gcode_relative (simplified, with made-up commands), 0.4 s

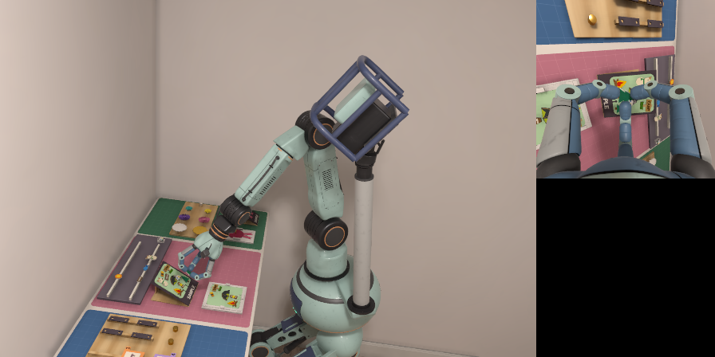R 435 104 118, 55 13 -82, 58 -77 27, 17, tips 0 -18 132, 14 8 132, -14 8 133. Base. Camera 495 1226 1004, -22 -88 -43, -98 19 11

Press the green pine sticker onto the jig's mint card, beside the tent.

G91 G1 X-39.5 Y-2.0 Z-10.0 A-0.3 B5.1 C-1.0 S2.4
